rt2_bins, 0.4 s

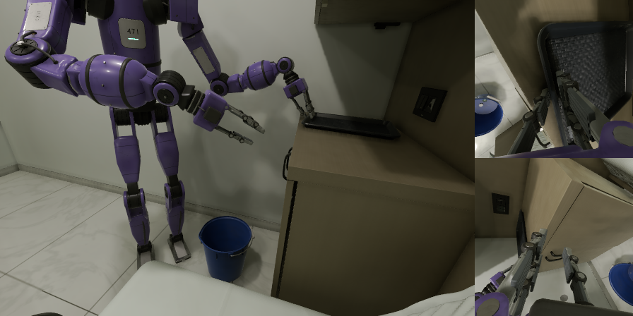R 561 243 415, 24 84 -49, -15 -46 -87, 37. L 340 689 392, 43 32 -84, 68 49 54, 22. Camera 1075 -73 593, -81 43 -40, 46 89 3

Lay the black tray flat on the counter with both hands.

0 128 128 128 128 128 128 180 115 118 152 126 129 130 139
